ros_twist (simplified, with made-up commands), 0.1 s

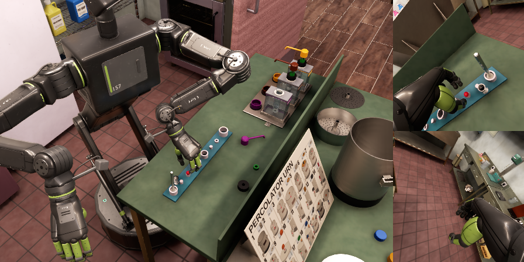R 541 -398 264, 1 0 -100, 93 -37 1, 50, tips 15 14 124, 21 79 125, 4 80 125, -12 80 122, -27 82 109. L 392 33 62, 0 1 -100, -98 -19 -1, 33, tips 15 -23 124, 24 -70 125, 6 -71 125, -10 -40 66, -22 -39 59. Base. Camera 1016 -423 1066, -54 43 -73, 63 78 -1

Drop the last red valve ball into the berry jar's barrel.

right_twist: {linear: {x: 0.000, y: 0.000, z: 0.000}, angular: {x: 0.00, y: 0.00, z: 0.00}}
right_gripper: {position: 0.051}
right_thumb: {thumb_x: 0.000, thumb_y: 0.000, thumb_z: 0.000}
right_index: {index_x: 0.000, index_y: 0.000, index_z: 0.000}
right_middle: {middle_x: 0.000, middle_y: 0.000, middle_z: 0.000}
right_ring: {ring_x: 0.000, ring_y: 0.000, ring_z: 0.000}
right_little: {little_x: 0.000, little_y: 0.000, little_z: 0.000}
left_twist: {linear: {x: 0.000, y: 0.011, z: -0.050}, angular: {x: -0.05, y: -0.06, z: 0.00}}
left_gripper: {position: 0.032}
left_thumb: {thumb_x: 0.000, thumb_y: 0.000, thumb_z: 0.000}
left_index: {index_x: 0.000, index_y: 0.000, index_z: 0.000}
left_middle: {middle_x: 0.000, middle_y: 0.012, middle_z: -0.001}
left_ring: {ring_x: 0.000, ring_y: 0.000, ring_z: 0.000}
left_little: {little_x: 0.000, little_y: 0.000, little_z: 0.000}
cmd_vel: {linear: {x: 0.000, y: 0.000}, angular: {z: 0.00}}
